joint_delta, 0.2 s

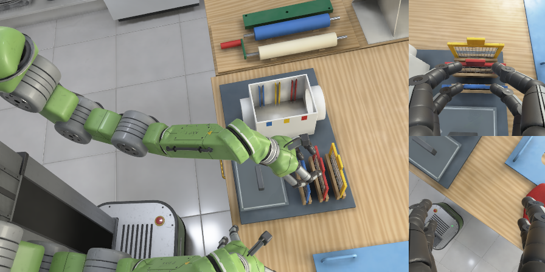R joints 7 9 78 41 130 159 161, 587 -183 158, 20 28 -94, 68 -73 -7, 126, tips 18 -74 147, 18 74 147, -18 74 147, -18 -74 147. L joints -19 22 58 38 13 -98 143, 735 44 143, 64 8 -77, 12 -99 0, 41, tips 18 28 146, 18 -29 146, -18 -29 146, -18 29 146. Torso joints 669. Base. Camera 622 -341 1064, -14 46 -88, 99 1 -16

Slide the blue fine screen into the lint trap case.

L500496497502497508498497t500500500i500501500m500500500r500499500 B500500500
